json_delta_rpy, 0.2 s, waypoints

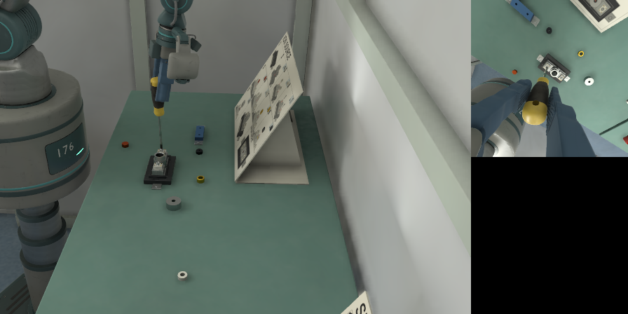R 396 102 1033, -13 -15 -98, 72 -70 1, 33. Camera 1051 -894 1601, -35 77 -53, 90 43 3

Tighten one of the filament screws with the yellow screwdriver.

{"arm": {"position": {"x": 0.1, "y": -0.5, "z": -1.9}, "rotation": {"roll": 4.9, "pitch": -4.6, "yaw": -0.2}, "grip": 0.00}}
